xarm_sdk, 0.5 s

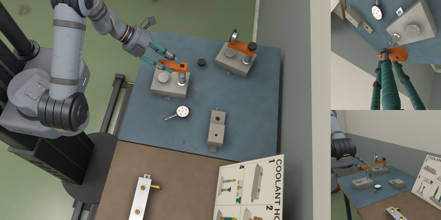R 429 288 171, 76 1 -65, -65 1 -76, 40. Base. Camera 561 -326 1074, -12 41 -90, 98 20 -4
arm.set_servo_cartesian([429.0, 287.7, 171.3, -130.3, 0.5, -90.0])
arm.set_gripper_position(266)
base.move(0.0, 0.0, 0.0)

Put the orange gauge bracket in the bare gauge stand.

arm.set_servo_cartesian([428.9, 288.9, 161.0, -130.8, 0.6, -90.0])
arm.set_gripper_position(174)
